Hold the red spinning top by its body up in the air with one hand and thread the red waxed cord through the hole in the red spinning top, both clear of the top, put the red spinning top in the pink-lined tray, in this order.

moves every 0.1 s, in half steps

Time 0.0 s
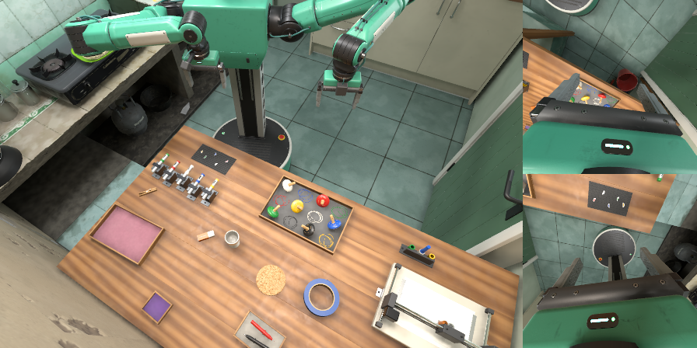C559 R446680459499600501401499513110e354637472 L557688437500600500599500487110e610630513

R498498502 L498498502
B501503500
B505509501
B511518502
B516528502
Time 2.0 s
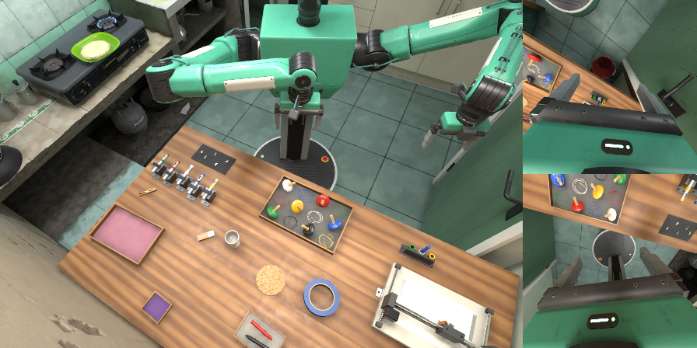C559 R522680407499600501400499508110e428637416 L634688390500600500600500492110e683630469

hold
hold
hold
hold
L502500500
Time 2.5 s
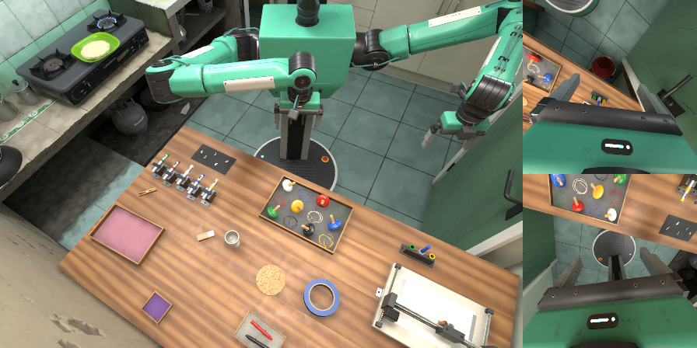C559 R522680407499600501400499508110e429637416 L634688390500600500600500492110e684630469

R498498502
L499496506
L503496508500502500500
L509500507500504502500e502504506
L513502507498506502500e503504510
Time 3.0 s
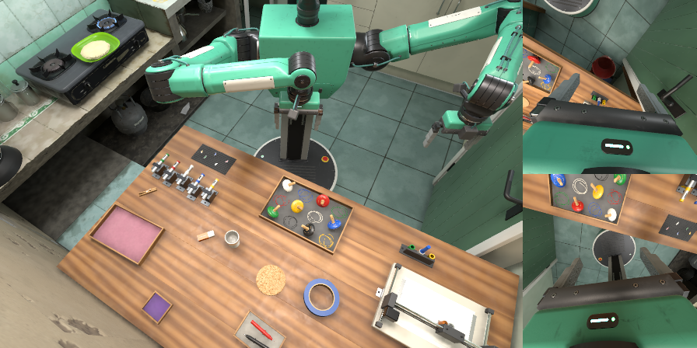C559 R521680407499600501400499508110e429637416 L635688391499600500599501490110e684631470

L513502509498508502500e505506512
L515502511498508504500e507510513
L517502513498510504500e509514515
L519504512498512504500e509516517
L519508514499514506500e509520517
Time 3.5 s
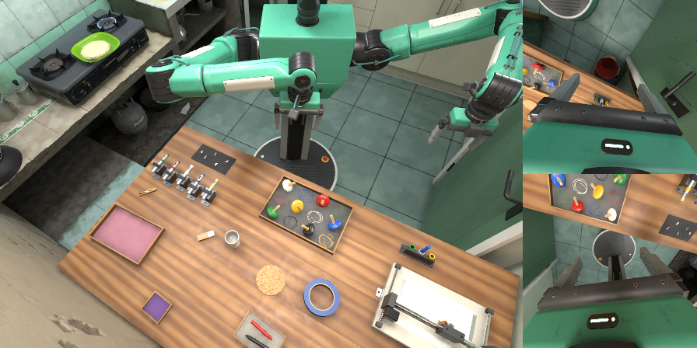C559 R521680407499600501400499508110e429637416 L640690393494600499598505480110e687635475

L517510515499516506500e511524517
L517512515499518508500e511526517
L515516515499520508500e511530517
L511518513497522508500e511534515
L507520513497526510500e511536513
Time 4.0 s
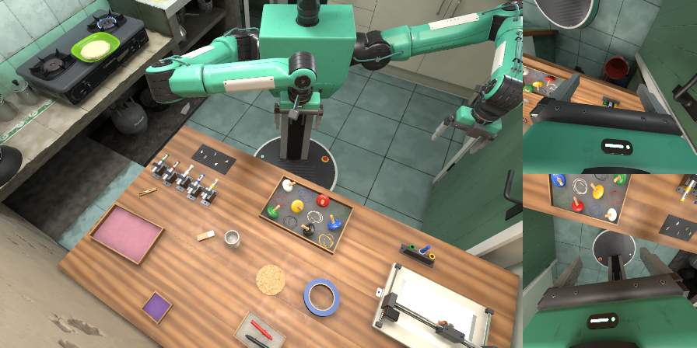C559 R521680407499600501400499508110e429637416 L645695396486599499591513461110e691644481

L505522512497528510500
L501524510495530510500
L495524506493532511500e510550501
L486526505493536511500e510554495
L480528504493538513500e507554487
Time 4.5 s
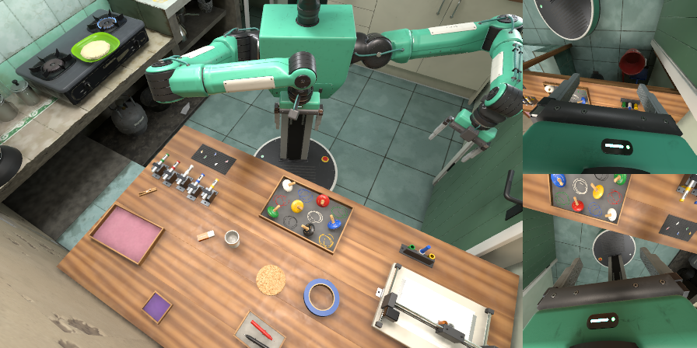C559 R521680407499600501400499508110e429637416 L643702398474597500572519433110e694656483

L476526500491540513500e507558485
L470524497489542511500e504558476
L463522495489544511500e503552468
L457520494489546509500
L453518490487550509500
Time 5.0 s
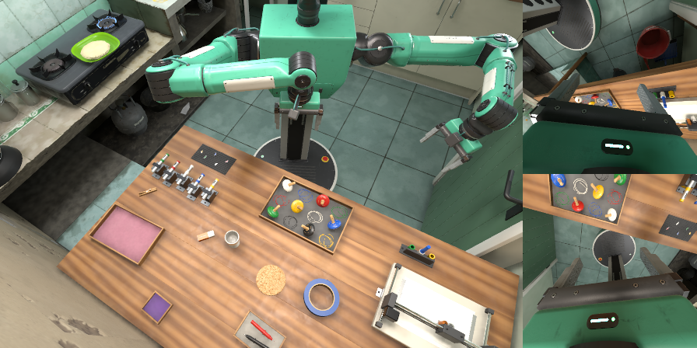C559 R521680407499600501400499508110e429637416 L634709395465594503535517408110e695669477

L451514490487550509500e494542452
Re502498500 L449510488487550507500e492530451
L447508488484552505500e489520447
L441502487482558506500e485518437
L443498487484554503500e485510441
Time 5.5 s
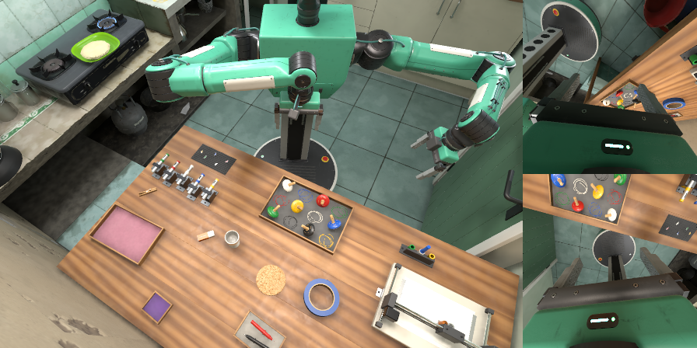C559 R521680407499600501400499508110e429636416 L620711392462592510485504401110e692677464

L449498490486550501500e483502443
L451496492486550501500e483496447
L453494492486550499500e481490445
L457492492486548497500e481480447
L461490493486546497500e480476452
